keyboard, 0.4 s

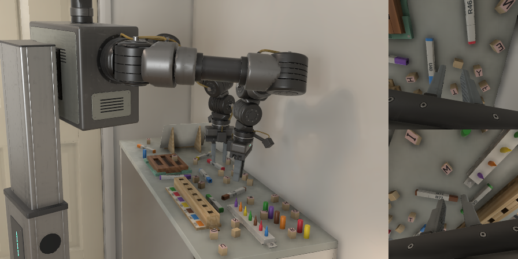R 152 506 1345, -8 100 3, -33 0 -94, 29. L 105 530 1576, -1 100 0, 99 1 11, 29. Base. Camera 597, 1 26 97, 100 -3 0

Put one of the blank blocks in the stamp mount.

R> d57 s95 k1 q14 l4 L> d4 f16 s2 e2
